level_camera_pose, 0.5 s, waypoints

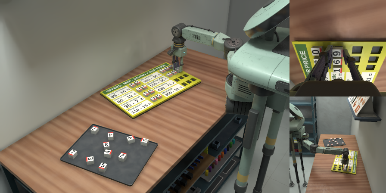R 167 978 1704, 0 100 0, 64 0 -77, 30. Base. Camera 1025, -2 57 82, 100 4 0
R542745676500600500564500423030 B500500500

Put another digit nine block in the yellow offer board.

R542747676500600500564500423025
